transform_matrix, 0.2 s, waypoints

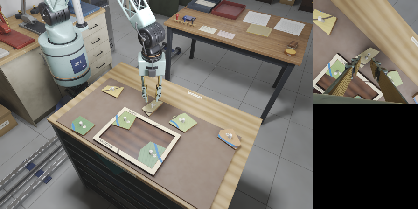R 863 -111 98, 1 -3 -100, 79 61 -1, 40. Base. Camera 1345 -771 882, -39 58 -72, 82 57 1
matrix: -0.613 0.790 0.011 0.863 0.789 0.613 -0.025 -0.111 -0.027 -0.007 -1.000 0.098; gripper: 0.040
base: 0.000 0.000 0.000

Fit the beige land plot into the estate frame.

matrix: -0.612 0.791 0.009 0.863 0.791 0.612 -0.011 -0.109 -0.014 0.000 -1.000 0.097
